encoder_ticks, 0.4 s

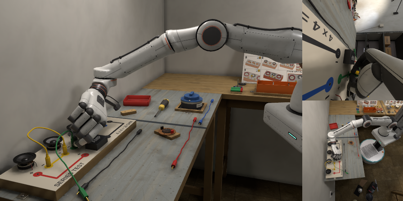R joints 13 71 45 -87 -91 34, 865 46 845, 65 40 -64, -47 88 8, 0, tips 24 52 154, 26 78 158, 9 64 89, -14 61 80, -32 60 72. Torso joints 504. Base. Camera 641 865 1232, -4 -96 -29, -100 4 -2
2201,2861,2565,1054,1018,2433,0,24,52,154,26,78,158,9,64,89,-14,61,80,-32,60,72,504,0,0,2048

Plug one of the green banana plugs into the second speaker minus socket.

2199,2873,2558,1052,1020,2432,0,30,83,135,33,48,136,9,64,90,-15,61,80,-31,60,72,504,0,0,2048
